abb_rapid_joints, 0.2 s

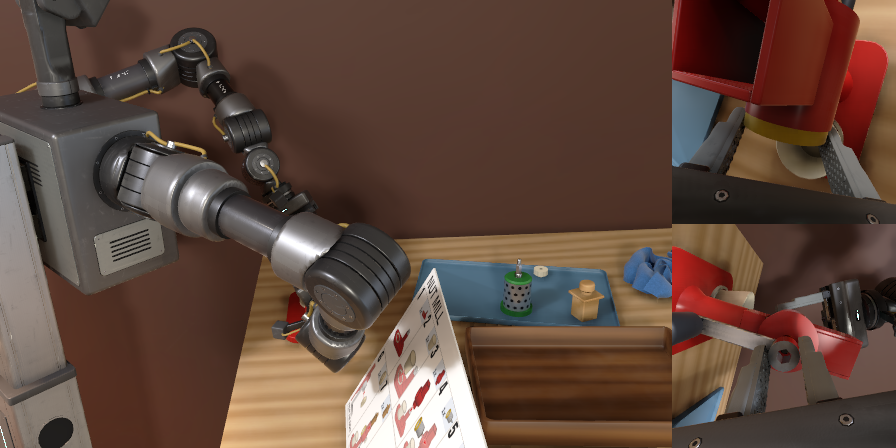R joints 60 85 -127 129 30 23 -74, 342 -275 146, 51 85 -12, -36 34 87, 27. L joints 107 -10 -120 103 -29 -12 63, 437 -174 146, 16 -52 -84, -63 60 -50, 64. Torso joints 760. Base. Camera -409 -1165 769, 62 67 -40, 72 -69 -4
T_ROB_R: MoveAbsJ [60.4,84.8,-126.8,128.6,30.3,23.2,-74.3], vmax, fine, tool0;
T_ROB_R: g_MoveTo 26.6;
T_ROB_L: MoveAbsJ [106.7,-10.3,-119.7,102.7,-28.8,-11.6,63.1], vmax, fine, tool0;
T_ROB_L: g_MoveTo 64.3;
Set_torso [759.8];
Set_base [0.0,0.0,0.0];

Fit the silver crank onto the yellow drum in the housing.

T_ROB_R: MoveAbsJ [60.6,83.2,-126.1,128.8,30.5,21.3,-73.9], vmax, fine, tool0;
T_ROB_R: g_MoveTo 0.4;
T_ROB_L: MoveAbsJ [106.7,-10.4,-119.7,102.5,-28.8,-11.6,63.0], vmax, fine, tool0;
T_ROB_L: g_MoveTo 54.3;
